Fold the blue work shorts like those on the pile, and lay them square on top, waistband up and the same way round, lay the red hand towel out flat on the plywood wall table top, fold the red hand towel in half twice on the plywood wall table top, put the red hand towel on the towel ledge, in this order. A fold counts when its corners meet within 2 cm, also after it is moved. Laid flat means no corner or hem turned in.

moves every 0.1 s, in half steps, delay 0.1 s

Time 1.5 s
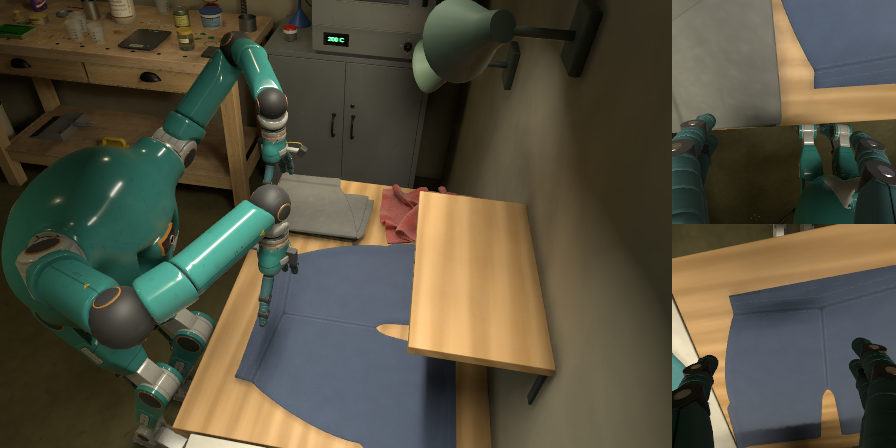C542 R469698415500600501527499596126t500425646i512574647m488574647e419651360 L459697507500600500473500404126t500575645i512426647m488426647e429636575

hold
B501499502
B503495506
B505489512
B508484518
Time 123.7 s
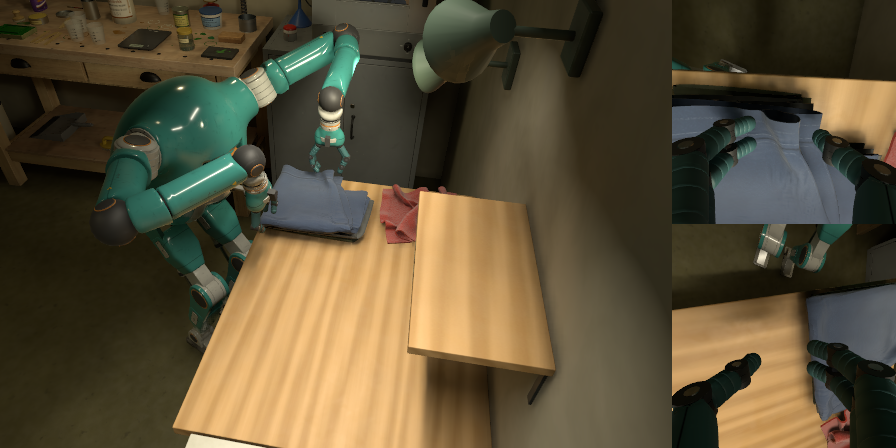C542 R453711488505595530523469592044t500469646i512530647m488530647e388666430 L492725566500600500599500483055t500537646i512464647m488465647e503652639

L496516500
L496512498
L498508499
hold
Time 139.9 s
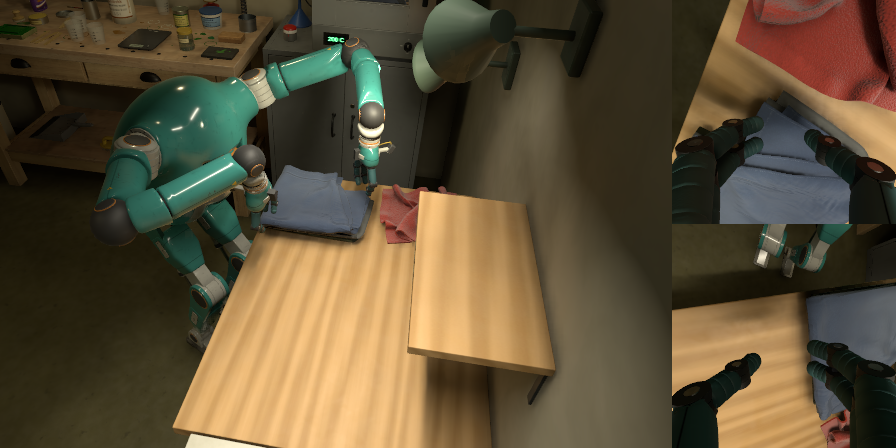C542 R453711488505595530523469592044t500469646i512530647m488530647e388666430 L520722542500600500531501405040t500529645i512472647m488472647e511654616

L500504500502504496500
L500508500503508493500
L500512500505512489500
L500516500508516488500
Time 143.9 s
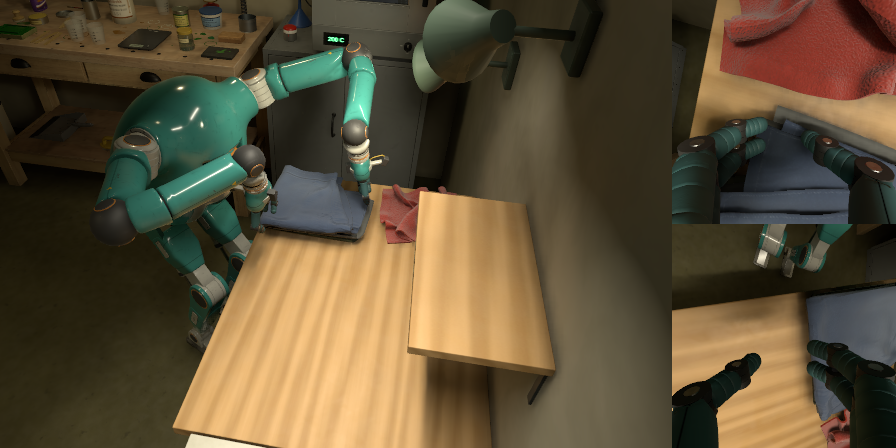C542 R453711488505595530523469592044t500469646i512530647m488530647e388666430 L521732542520597510507509401028t500522643i512479645m488476645e512654609

Lt500486495i500513497m500514497
Lt500498502i500504501m500504501
Lt500506506i500498503m500498503
Lt500507506i500498503m500497503
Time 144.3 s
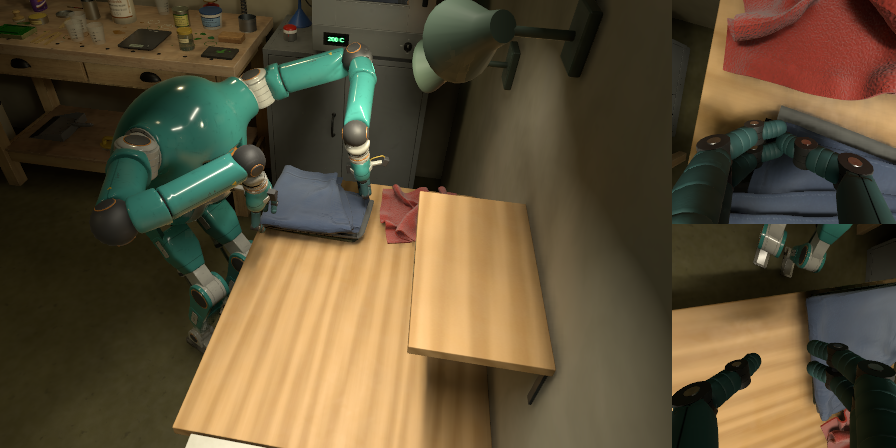C542 R453711488505595530523469592044t500469646i512530647m488530647e388666430 L521732543519597512507511401000t500502637i512494641m488493641e512654609

Lt500506505i500497503m500497503
Lt500505503m500497502
Lm500497502
Lt500503502
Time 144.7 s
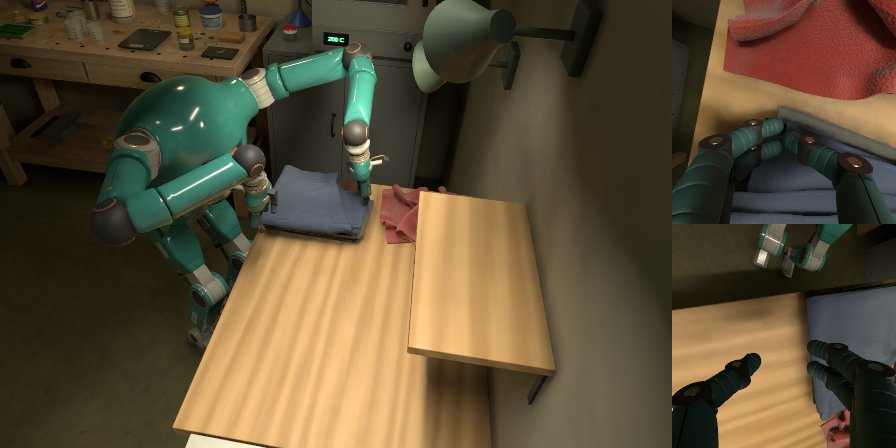C542 R453711488505595530523469592044t500469646i512530647m488530647e388666430 L521732543520597512507511401001t500508642i512490645m488490645e512654609

L500500500t500504502i500498500m500497501
L500494500t500506503i500497501m500497502
L500492500t500513502i500489501m500489501
L500490500t500513501i500488501m500489501
L500490500
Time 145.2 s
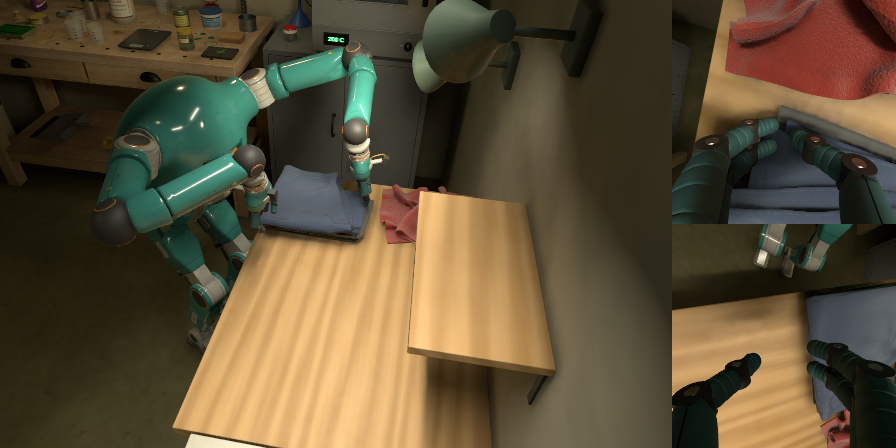C542 R453711488505595530523469592044t500469646i512530647m488530647e388666430 L521730543520597512507511401021t500519645i512482646m488482646e511654609

L500492500t500509500i500491500m500492500
Lt500507500i500493500m500493500
Lt500510500i500490500m500490500
L502500501i500492500
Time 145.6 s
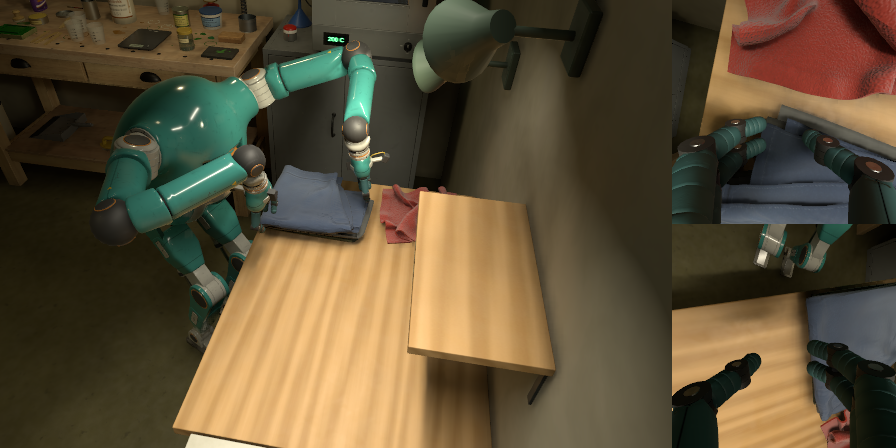C542 R453711488505595530523469592044t500469646i512530647m488530647e388666430 L521729543520597512507511401037t500528645i512474646m488474646e511653609

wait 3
Lt500502500i500498500m500497500
Li500498500
hold
hold
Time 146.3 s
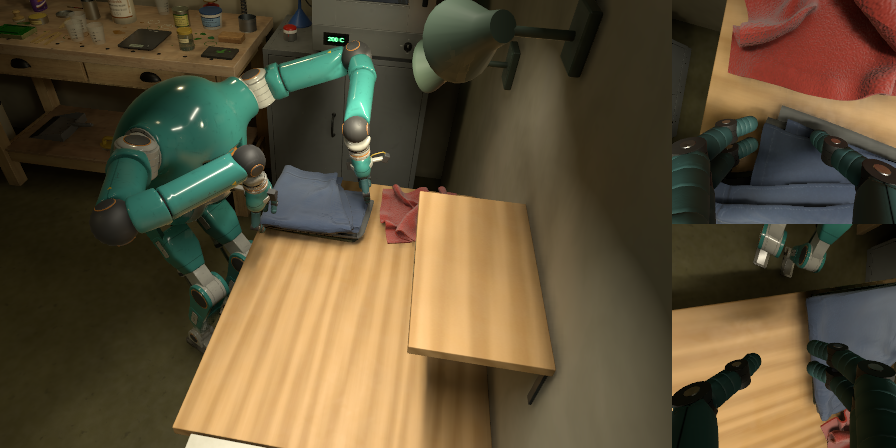C542 R453711488505595530523469592044t500469646i512530647m488530647e388666430 L521729543520597512507511401053t500535645i512466646m488465646e511653609

hold
L501498507
L501496516
L502498519
L502504519
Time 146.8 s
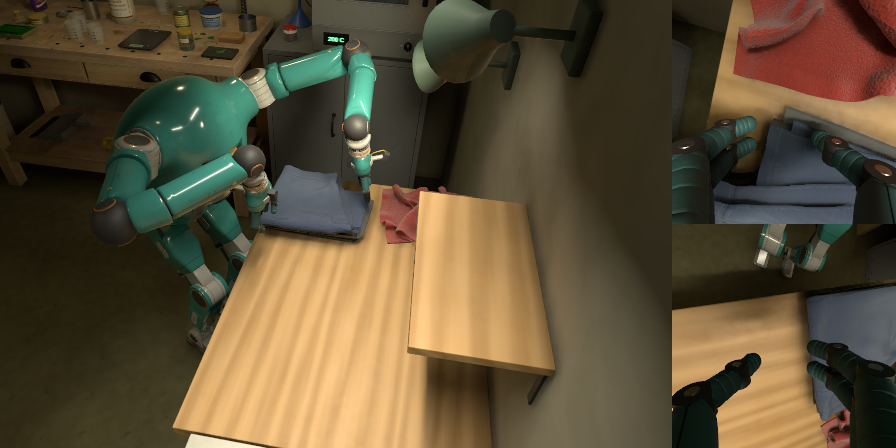C542 R453711488505595530523469592044t500469646i512530647m488530647e388666430 L521728546520597512507511401053t500536645i512466646m488465646e511653612

L502508514
L501508507
hold
L500502500
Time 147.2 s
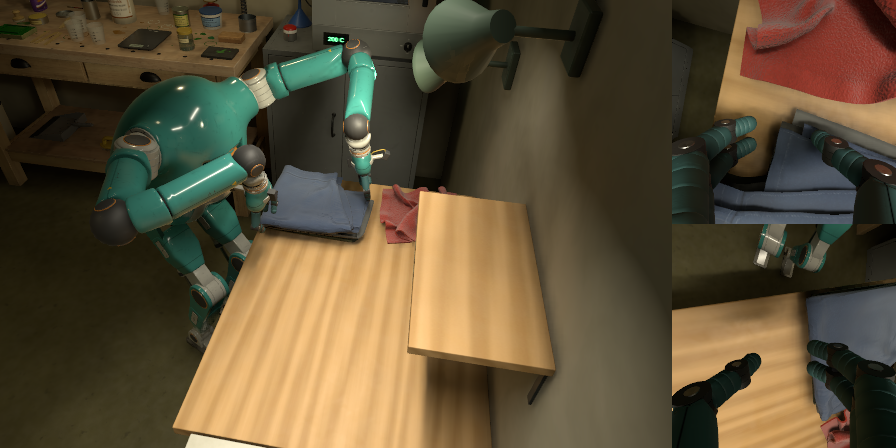C542 R453711488505595530523469592044t500469646i512530647m488530647e388666430 L521730548519597512507511401053t500536645i512466646m488465646e511654614

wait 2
L500502500
L500506500
L500508500
hold
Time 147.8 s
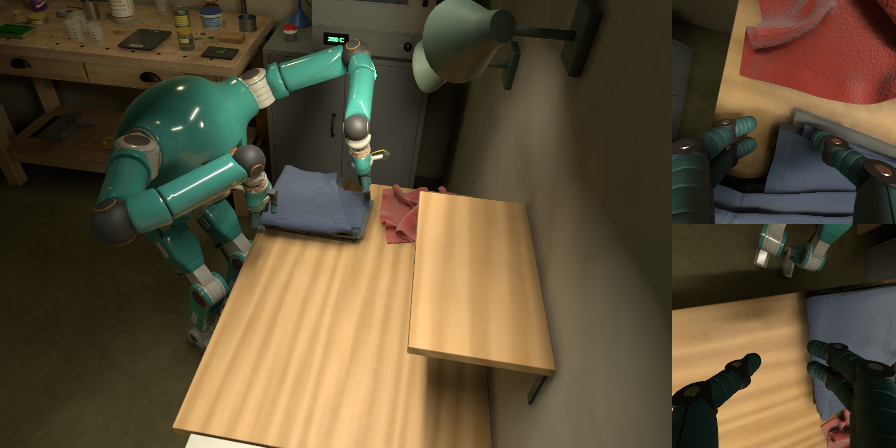C542 R453711488505595530523469592044t500469646i512530647m488530647e388666430 L521731548519597512507511401053t500536645i512466646m488465646e511654614

L500502500
hold
Lt500501501
hold
hold
L500504500
L500506500t500502500
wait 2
L500506504t500503501
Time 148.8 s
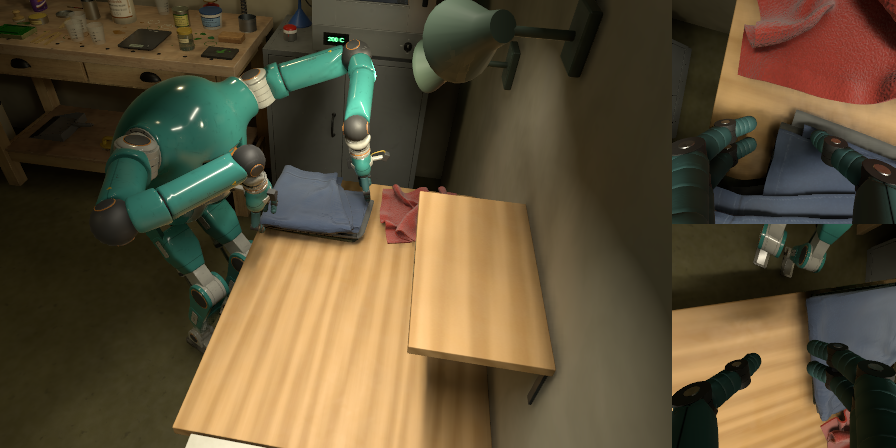C542 R453711488505595530523469592044t500469646i512530647m488530647e388666430 L521731548520597511507510401053t500535645i512466646m488465646e511654614

L500506509
L501506512
L501506512
L501506512
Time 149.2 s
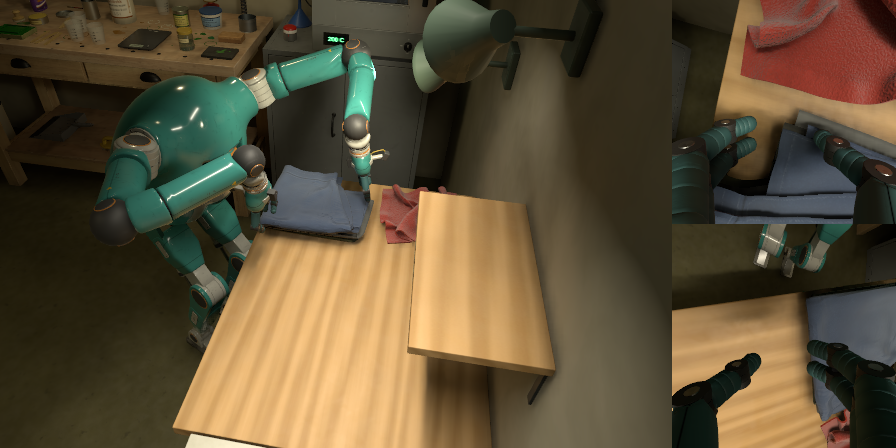C542 R453711488505595530523469592044t500469646i512530647m488530647e388666430 L521731549520597511507509401056t500538646i512466646m488465646e511654615

L501506512t500499500
L500506509t500498500
R500500500 Lt500497500
hold
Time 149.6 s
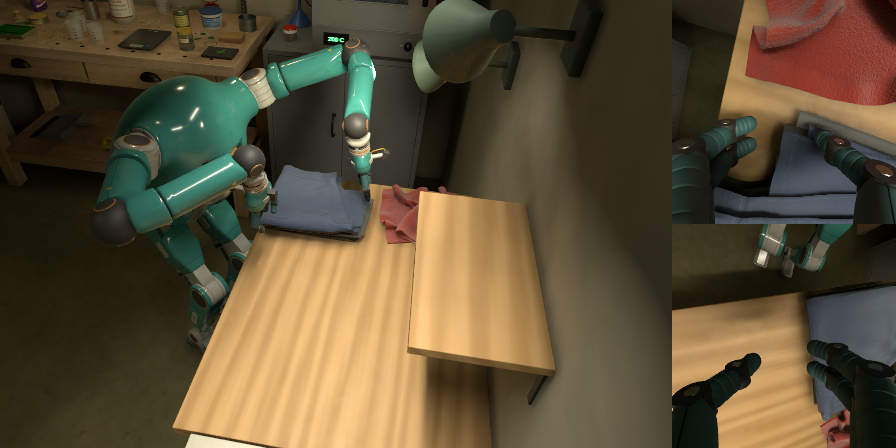C542 R453711488505595530523469592044t500469646i512530647m488530647e388666430 L521731550520597511507509401057t500539646i512466646m488465646e511655617

Lt500496499
R502500501t500506500i500495500m500495500
R506500510501500498500i500494500m500494500 L501502503t500496499
R513500519t500507500i500494500 L501496503t500497500
R522502528500500496500t500506500i500494500m500494500 L501492503t500497500
R528502535501500494500t500503499i500498499m500498499 L500492500502500501500t500499500
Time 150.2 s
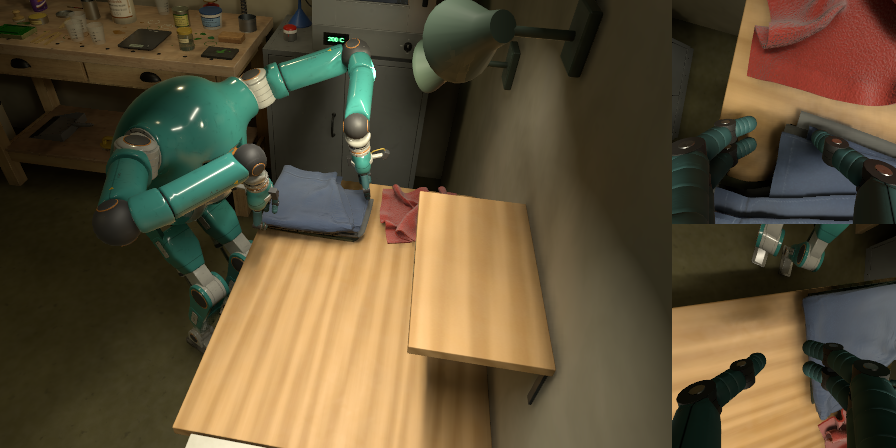C542 R454711490506595531523469592034t500474646i512525647m488525647e390667430 L521731551519597512507510401053t500535645i512466646m488465646e511654617

R533502542499500493500t500508497i500494498m500494498 L500494500501502503500t500501500
R537502548500500491500t500502500i500497500m500497500 L501496498500504504500t500502500
R540504552500500491500t500505499i500496500m500497500 L503498499499504506500
R541504553500500491500t500507498i500494499m500495499e551496522 L502500501501504507500
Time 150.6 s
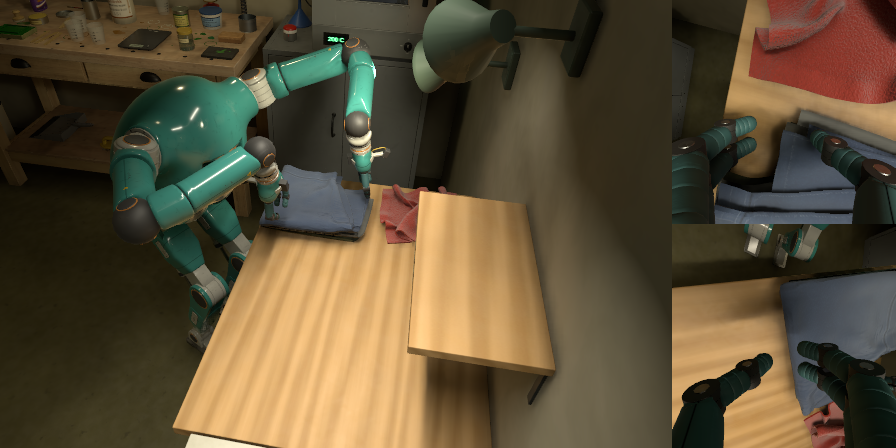C542 R462711500512594531521468592022t500481645i512520646m488520646e402668434 L521729551517598512505511401053t500535645i512466646m488465646e511654617

R541504553500500491500t500498500i500501500m500500501e549496523 L502498501501504507500
R541504553500500491500i500502500e550500526 L503498499499504506500
R541506553502500492500t500494502i500503501m500502501e549502528 L503500499499504506500
R541506553500500491500m500501500 L503500499500504504500
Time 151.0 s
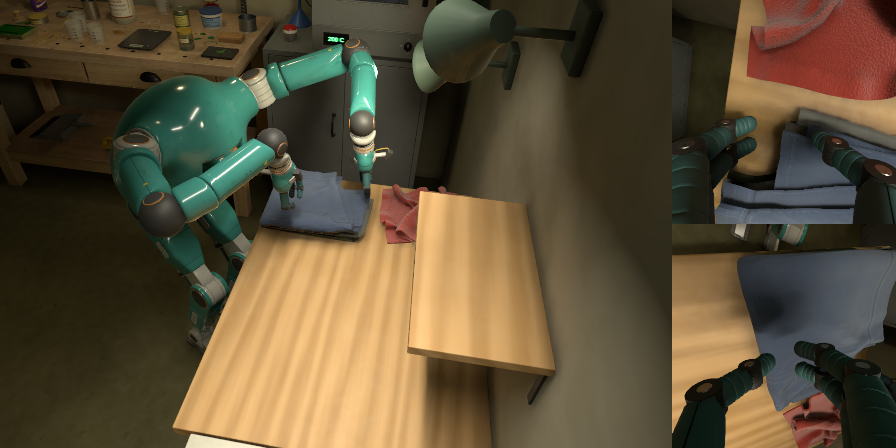C542 R470712511517594530519467593020t500481644i512519646m488519647e411667438 L522729551513599512502511401054t500536645i512466646m488465646e511655617

R541506553501500489500 L501500498500504504500
R541506553501500489500 L501498498499504506500
R543506554501500489500 L503498499501504507500
R544506556499500488500 L504500500501504507500
